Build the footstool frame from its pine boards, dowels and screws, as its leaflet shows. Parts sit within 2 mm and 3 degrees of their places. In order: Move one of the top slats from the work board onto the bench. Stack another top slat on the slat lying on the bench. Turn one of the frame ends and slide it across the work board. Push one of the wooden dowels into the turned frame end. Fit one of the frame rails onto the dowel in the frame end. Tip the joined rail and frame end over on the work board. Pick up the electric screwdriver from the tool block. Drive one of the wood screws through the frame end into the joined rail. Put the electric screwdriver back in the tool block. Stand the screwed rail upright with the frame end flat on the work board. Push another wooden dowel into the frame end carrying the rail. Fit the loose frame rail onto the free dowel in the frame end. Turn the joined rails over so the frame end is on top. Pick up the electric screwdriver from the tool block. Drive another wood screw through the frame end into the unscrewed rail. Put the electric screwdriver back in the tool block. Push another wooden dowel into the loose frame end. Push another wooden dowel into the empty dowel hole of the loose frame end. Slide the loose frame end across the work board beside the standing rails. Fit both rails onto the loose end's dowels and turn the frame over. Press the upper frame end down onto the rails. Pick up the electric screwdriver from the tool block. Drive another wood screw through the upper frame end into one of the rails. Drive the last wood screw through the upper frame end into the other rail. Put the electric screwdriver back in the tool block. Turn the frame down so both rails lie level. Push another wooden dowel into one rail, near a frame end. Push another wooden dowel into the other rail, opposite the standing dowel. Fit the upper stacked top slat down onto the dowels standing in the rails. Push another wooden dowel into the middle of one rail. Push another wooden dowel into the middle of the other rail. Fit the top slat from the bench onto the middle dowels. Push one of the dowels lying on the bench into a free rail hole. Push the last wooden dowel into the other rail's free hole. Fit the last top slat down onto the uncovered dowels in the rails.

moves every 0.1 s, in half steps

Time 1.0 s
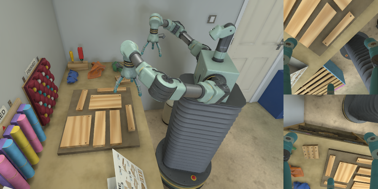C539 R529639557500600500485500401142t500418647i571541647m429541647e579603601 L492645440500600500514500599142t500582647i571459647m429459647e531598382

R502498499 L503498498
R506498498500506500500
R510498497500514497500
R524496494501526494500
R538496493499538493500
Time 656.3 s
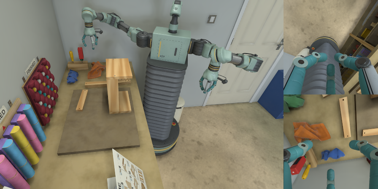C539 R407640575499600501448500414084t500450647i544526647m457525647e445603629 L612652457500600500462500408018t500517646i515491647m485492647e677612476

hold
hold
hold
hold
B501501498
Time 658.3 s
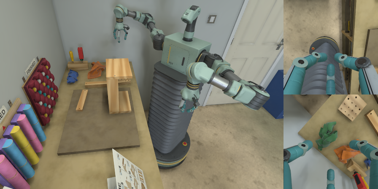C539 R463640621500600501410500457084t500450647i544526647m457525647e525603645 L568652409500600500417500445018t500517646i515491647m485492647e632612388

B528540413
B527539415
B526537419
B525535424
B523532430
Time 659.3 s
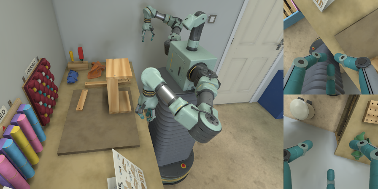C539 R521640629500600501400500503084t500450647i544526647m457525647e587603622 L516653393500600500401500489018t500517646i515491647m485492647e564612345

B506509480
B503505490
hold
hold
hold
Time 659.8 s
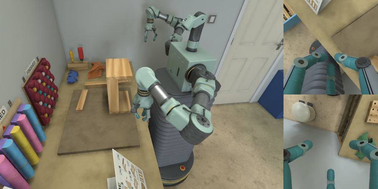C539 R525640629500600501400500507084t500450647i544526647m457525647e591603619 L512652393500600500400500493018t500517646i515491647m485492647e558612343

hold
hold
hold
Le503488500
Le509476498
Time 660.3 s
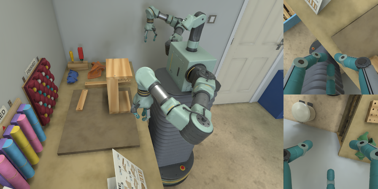C539 R525640629500600501400500507084t500450647i544526647m457525647e591603620 L512653393500600500400500493018t500517646i515491647m485492647e558611343

Le513458500
Le514452502
Le514452502
Le514450505
Le512450506
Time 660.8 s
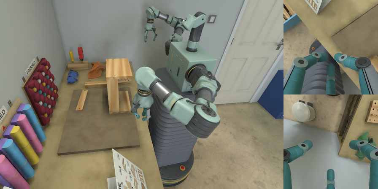C539 R525640629500600501400500507084t500450647i544526647m457525647e591603620 L512652393500600500400500493018t500517646i515491647m485492647e561601344

Le512448509
Le512450509
Le511448511
Le510450513
Le509446515
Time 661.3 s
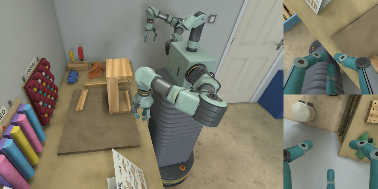C539 R525640629500600501400500507084t500450647i544526647m457525647e591603620 L512652393500600500400500493018t500517646i515491647m485492647e564590346

hold
hold
hold
hold
R499498496494500499500t500492500i506503500m493504500 L502496499504492502500t500508500i507496500m493496500
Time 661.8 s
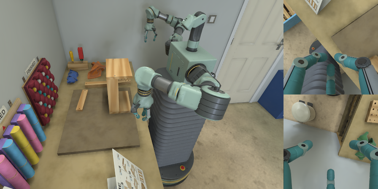C539 R525640629500600501400500507084t500450647i544526647m457525647e591603620 L512652393500600500400500493018t500517646i515491647m485491647e565586347

R494502492489498499500t500488500i510505500m489506500 L500496500510480503500t500516500i514492500m486492500e509506495
R482508481479496496500 L495494504518464501500t500523500i521488500m479488500
R468514469474496495500 L488494507523452500500t500526500i524486500m476486500
R453522456468494495500 L480492513529442498500t500527500i525486500m475486500
R440526445465494494500 L475494517533434497500t500522500i521488500m479488500
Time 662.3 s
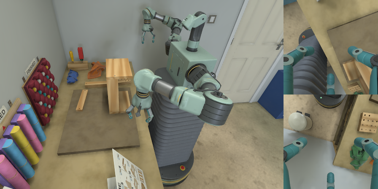C539 R519644623504598483400504503107t500438647i553531647m446531647e584605622 L509651395497599515408503462086t500552647i544475647m456475647e567589345

R434530437464494495500 L472496519537432492500
R432532432462494494500 L470498520537432489500
R432532432462494497500 L469500522537434486500
R432532432464494495500e421546509 L468502525538434483500e496524495
R432532432465496497500 L468506527540436479500
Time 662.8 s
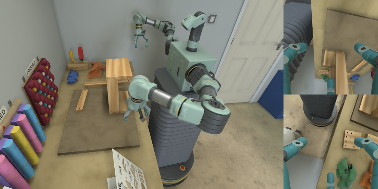C539 R503651608509589456400509497107t500438647i553531647m446531647e568613625 L502651401493592540439527425107t500561647i554469647m446469647e567596343

R432534429465496497500 L466508529539436475500
R432534429465496497500 L464510528539438472500
R432532426466496499500 L464512528540440469500
R434532427466496499500 L465516530541444468500
R434532427466496499500 L465518530541446465500
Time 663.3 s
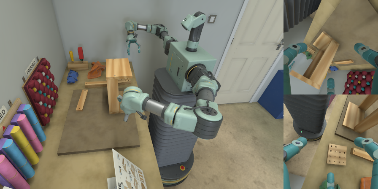C539 R488659591513574434401510491107t500438647i553531647m446531647e552618624 L493654409489578561486560421107t500562647i554469647m446469647e564603342

R435534426466498499500 L466522531542448463500
R434534425466498499500 L465524533542450460500
R436532423467498500500 L464526535542452457500
R436532423467498500500 L464528535544454453500
R438532424467498500500 L463530537543458451500
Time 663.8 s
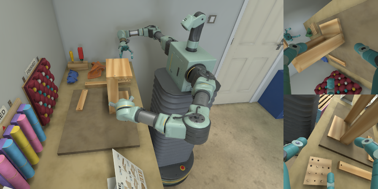C539 R473666574516555418401508486107t500438647i553531647m446531647e534620620 L484660417485559579536578448107t500562647i554469647m446469647e558611343

R437534422466498499500 L463532537545460450500
R439532421466498499500 L463534541545464450500
R440532420466498499500 L463538541545468447500
R443530417467500500500e414536445 L465540543545472444500
R445530416467500500500 L464542545544474443500
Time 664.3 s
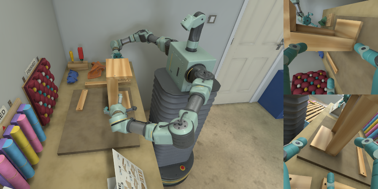C539 R459673556518532407402505483107t500438647i553531647m446531647e515626610 L475668427483537592575565488107t500562647i554469647m446469647e549624347

R447528412467500500500 L464542548546476442500
R451528411467500500500 L464542551546480442500
R459524411467500500500 L466542554547484440500
R467522415469500499500 L468542560546488442500
R480516422474500500500 L471538563543492444500
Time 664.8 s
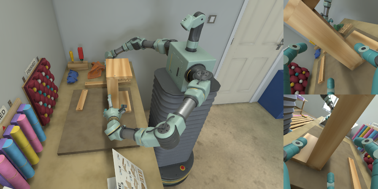C539 R448679537519508402402501481107t500438647i553531647m446531647e500638596 L467677439482511598596524515107t500562647i554469647m446469647e539640356

R491508433480500500500 L476528564538494451500
R502502450487500500500 L483516556526498465500
R507498464 L491506547514498479500
R508496478 L498498530
hold
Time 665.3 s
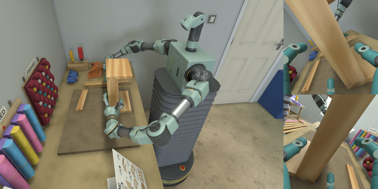C539 R448680528519500402402500481107t500438647i553531647m446531647e497643591 L463680450481500598598500519107t500562647i554469647m446469647e532649365

hold
L502498496501500502500
hold
L502498499
R505496496 L502496503500500500500
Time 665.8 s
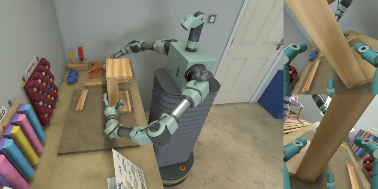C539 R448680528519500402402500481107t500438647i553531647m446531647e497643591 L463680450481499598598501519107t500562647i554469647m446469647e532649365

R509496483501502502500 L499496516
R513496467 L496498534
R516496455 L494498545
R513498452 L492498549
R513498457 L493496541500500500500
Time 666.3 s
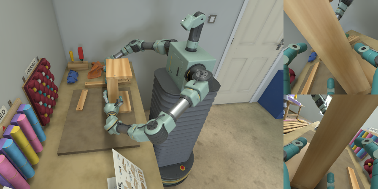C539 R450680521518501402402500482107t500438647i553531647m446531647e498642592 L461680458481500598598500519107t500562647i554469647m446469647e530650368

R509498465 L496496531
R507496479 L501498517
R504496489
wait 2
L502496499
Rt500506500i496498500m503499500 Lt500494500i497501500m503501500
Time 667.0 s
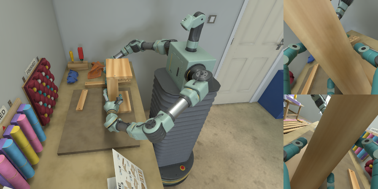C539 R450680517518501402402500482107t500438647i553531647m446531647e498642592 L461680461481500598598500519107t500562647i554469647m446469647e528651371

Rt500507500m509495500 Lt500493500i491505500m509505500
Ri496498500
Rt500499500i496498500m504498500 Lt500499500i498501500m502501500
Rt500496500i496497500m502499500 Lt500488499i487508499m513507499
Rt500497500i499500500m500499500 Lt500475497i471517494m529517494
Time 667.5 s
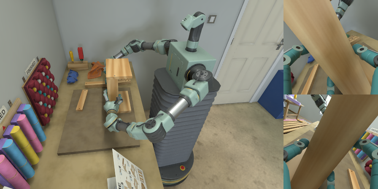C539 R450680517518501402402500482096t500442647i548528647m453527647e498642592 L461680461482500598598500518092t500557647i546473647m454473647e528651371

Rt500513500i484490499m517490498 Lt500465493i461523487m539523487
Rt500529496i467481492m534480491 Lt500469495i474520492m526520492
Rt500538492i457475484m543475483 Lt500465493i488520494m512520494
Rt500532494i472479490m527478489 Lt500472496i506516500m494516500
Rt500524497i497484498m504482497 Lt500479498i513512501m487512501
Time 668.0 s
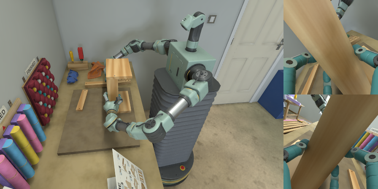C539 R450680517519501402402500481062t500444647i521524643m480524643e498642592 L461680461482500598598500518066t500555646i524476644m476476644e528651371

R504496502500502500500t500516499i516488503m485486503 Lt500482499i514509502m486509502
Rt500511499i521492503m480491503 Lt500485499i514507501m486507501
R504496499t500508500i521496503m481494503 Lt500486500i510505501m490505501
Rt500506500i514498501m486496501 Lt500488499i507505500m493505500
Rt500505500i509499500m491498500 Lt500489500i505504500m495504500
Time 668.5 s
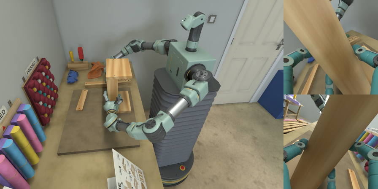C539 R450680517518501402402500482081t500442646i539524647m464523647e498642592 L461680461481500598598500519080t500555647i536474646m464474646e528651371

Rt500508500i502497499m497496499 Lt500485499i502507500m497507500
R503496498500498500500t500519499i486488497m513487497 L502498499500502500500t500475497i488516497m511516497
R500496497t500531495i470479490m529478489 Lt500463492i474525490m526525490
R500496497500496500500t500537493i464475486m535475485 L500498500500504500500t500456487i466530483m534530483
R499496496500496500500t500542490i469474485m531473484 L500498500500504500500t500455487i470529484m530529484
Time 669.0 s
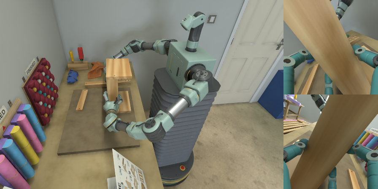C539 R450680517519501402402500481068t500443646i527522644m474522644e498643591 L460680461482500598598500518069t500555647i527476645m472476645e527651371

R500496497500496500500t500544489i481474488m520473487 L500496500500504500500t500457488i481529488m519529488
R500496497500496500500t500543489i490473491m511472490 L500496497500504500500i491529491m509528491
Ri493473492m509472491 Li493529492m507529492
R502496496i494473492m507471491 L500498497i494529492m506529492
Ri495472493m506471492 Li495529492m505529492
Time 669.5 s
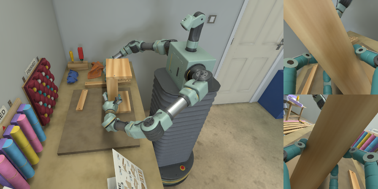C539 R450680517521500402402500479061t500442646i520521643m480521643e496643590 L460680461485500599599500515063t500556646i521478643m478478643e526650373

R503496498t500544490i480479488m521478487 Li497530493m504530493
hold
Li499530493m502530493
Li500531493m501531493
R502494499 L504494499
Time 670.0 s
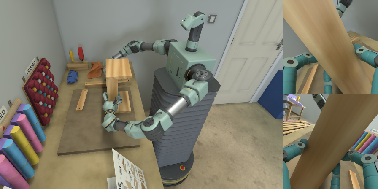C539 R450680517522500402402500478056t500443646i514522642m488522641e496643589 L460680461484500599599500516063t500557646i522478644m478478644e526650373

R502478499 L504478499
R503456498 L504456499
R503426498499500506500i488479490m513478489 L506426498501504504500
R505408494497500510500 L506408495500504510500
R506408488496500521500 L507408489497502522500
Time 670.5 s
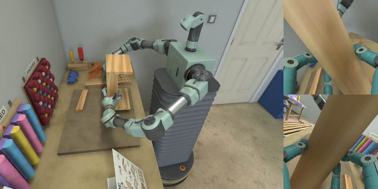C539 R450669516522501402402496478055t500443646i513522641m488522641e498638593 L459669461485500599599504515063t500557646i522478644m478478644e526645369

R505420484495500532500 L507420482495502532500
R504444476492500545500 L504446476492502545500
R504468472491500550500e494492495 L504468472491504550500
R504486469490500556500 L505488471490504556500
R505494471490500559500 L507494469490504559500
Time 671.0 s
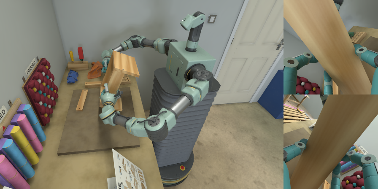C539 R450661511521503402411460480055t500443646i512522641m488522641e499634595 L460660456485501599591540514063t500557646i522479644m477479644e529640365

R507496469488500560500 L508498471489502561500
R510498470488500560500 L510498470489502561500
R510498470488500560500 L512498470488502560500i501530494m501530493
R511500471489500561500 L512500470488502560500
R510500470489502561500 L512502470488502560500
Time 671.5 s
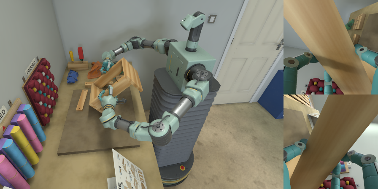C539 R451662505520504402440422485055t500443646i512522641m488522641e499637595 L461661449484502599562578508063t500558646i521480644m477479644e533643362

R512500470489502561500 L510504470488502560500
R512502470490500559500 L511504471488502560500
R512504470490500559500 L511506471488502560500
R512514473490500556500 L512516473489502557500
R510528474492500552500 L512530476489502551500
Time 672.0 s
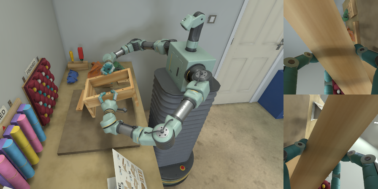C539 R453664498518504402480402492055t500443646i512522641m489522641e500641594 L462664443483502599521598501063t500558646i522480644m477480644e537648360

R510550480493500543500 L511552479489500544500
R509566483493500536500 L509568483490500536500
R507568489496500524500 L507570489493500523500
R506558495 L504558495
R502542499 L504544499
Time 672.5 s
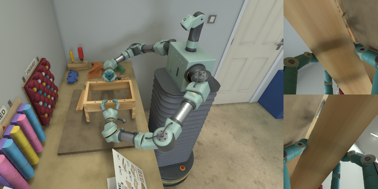C539 R453679496517504402501400496054t500443646i512522641m489521641e500650590 L463678440483502598500600497063t500559646i522480644m477480644e539656363

R504532499 L504534499
R504524499 L506526501
R504518499 L504520499
R504510499 L503512500
Lt500454489i502529494
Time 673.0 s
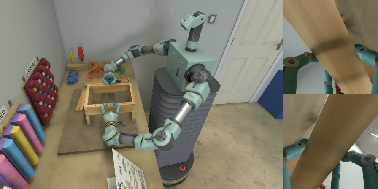C539 R454684496517504402501400496054t500443646i512522641m489522641e499653588 L463684440483502598500600498063t500559646i522480644m477480644e539660365

L503498500
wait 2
R503498500t500523498i493492496m508491495
Rt500499500i499500500m500499500
Rt500498500i501500500m499500500
Rt500497500i503500501m497500501
Rt500497500i505501501m496501501
Rt500494500i515505503m485505503
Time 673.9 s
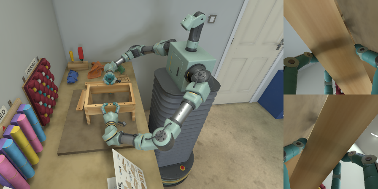C539 R454684496517504402501400496060t500439646i513524641m488524641e499653588 L464684440483502599500600498063t500559646i522480644m477480644e539660366

Rt500486500i538511504m464513504
Rt500488500i538511503m461511503
Rt500495500i527505502m472505502
Rt500503500i511500500m486499500
Rt500507500i503498500
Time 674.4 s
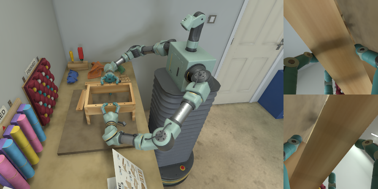C539 R454684496517504402501400496113t500428646i552533646m448533646e499653588 L463684440483502599500600498063t500559646i522480644m477480644e539660366

Rt500507500
Rt500507500i501499500
hold
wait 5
Lt500454488i503529494
R502496509
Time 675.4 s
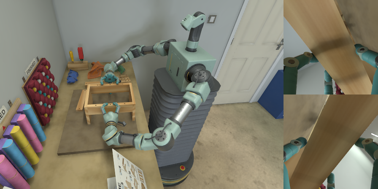C539 R454684496517504402501400496108t500437646i553531646m447531646e499653588 L463684440483502599500600498063t500559646i522480644m477480644e539660366

R498496530
R494496548
R495494555
R496494544
hold
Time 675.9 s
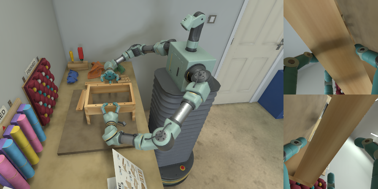C539 R452684505517505402501400496108t500437646i553531646m447531646e501652590 L463684440483502599500600498063t500559646i522480644m477480644e539660366

hold
hold
hold
L504496499500500500500
hold
hold
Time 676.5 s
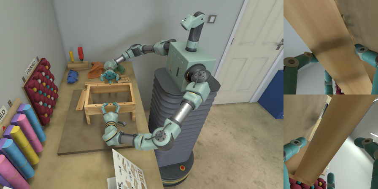C539 R452684506517504402501400496108t500437646i553531646m447531646e501652590 L464684441483502599500600498063t500559646i522480644m477480644e539660366

hold
R504496502503500500500t500506500i493496500m507496500 Lt500471496i499514498m504514497
R504496505508500501500t500511500i489493500m511493500 Lt500495500i500503500m500503500
R506494511515500503500i489494500m511493500 Lt500501500i501499500m499499500
R509494518521500504500t500508500i489494500m511493500 L502498499t500502500i503499500m497499500
R510494530526502505500t500505500i489494500m511494500 L502498499t500502500i504499500m496499500
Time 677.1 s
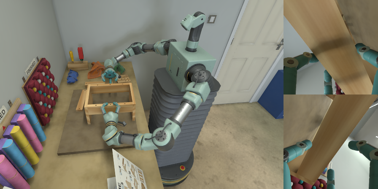C539 R453684508517514402502401486080t500449646i541524646m460524646e502648593 L464684440483502599501600498068t500562645i523478644m476478644e539660366

R513494540532500505500t500505500i490494500m510494500 Lt500504500i510497501m490497501
R515492552538500506500t500507500i490494500m510494500 Lt500513501i529488502m471488502
R518492559541500507500t500512500i490494500m510494500 Lt500510501i531489502m470489502
R517494565543500507500t500512500i490494500m510494500 Lt500504501i521493501m479493501
R520496568543500507500t500512500i490494500m510494500 L505496496t500495500m492499500
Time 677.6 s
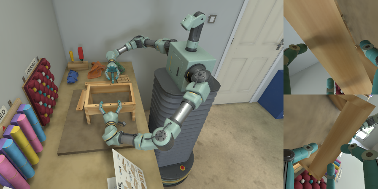C539 R455684520515542411507409458049t500463646i526515646m474515646e506637602 L463684440483502599501600498115t500572647i553468647m447468647e539660366

R520496568545500508500t500512500i490494500m510494500 L507496482497500500500t500493500
R521496570545500508500t500512500i490494500m510494500 L509498465t500493500
R521498570545498508500t500512500i496498500m504498500 L510496457496500501500t500494500
R521500572545498506500t500511500i496498500m504498500 L513492457494502499500
R520502571543500507500t500507498i490494496m510494496 L521470471484506499500
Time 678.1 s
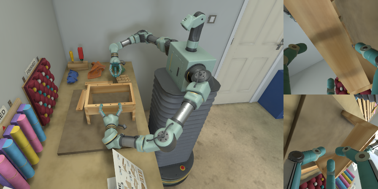C539 R459685535512568427512426433024t500479647i517510647m483510647e513627609 L465684434483505598501600495109t500563647i553468647m446469647e540657363

R521504570543500507500t500502500i498499500m502499500 L532448485472512499500
R521506570543500507500t500506497i492495496m507496496 L554422491456516502500t500499500
R521508570545498506500t500516493i483490489m516490489 L571412488443518501500
R521512570545500508500t500502499i498499499m502499499 L586420477433516502500
R522516567545500508500t500506497i492495495m509495495 L590442466427512501500
